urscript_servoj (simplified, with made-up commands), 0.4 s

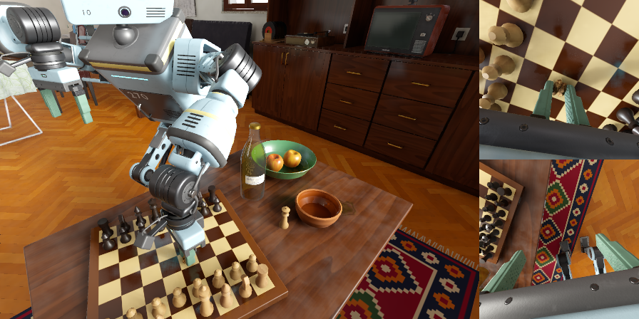R joints 146 1 -85 80 -74 98 -99, 494 70 290, 0 0 -100, 0 -100 0, 110. L joints -32 133 33 71 121 -57 -22, 602 466 38, 0 -1 -100, -50 -87 1, 20. Torso joints 207. Camera 879 707 523, -79 -31 -53, -37 93 0
right: servoj([2.5494, 0.0093, -1.4796, 1.3903, -1.2897, 1.7123, -1.7262])
right: rq_move(0)
left: servoj([-0.5536, 2.3273, 0.5835, 1.2478, 2.1134, -0.9896, -0.3776])
left: rq_move(209)
set_torso([0.207])

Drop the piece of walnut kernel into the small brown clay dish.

right: servoj([2.5486, 0.0096, -1.4800, 1.3913, -1.2900, 1.7117, -1.7257])
left: servoj([-0.4216, 2.2967, 0.5579, 1.2991, 2.1111, -1.0744, -0.3722])
left: rq_move(213)
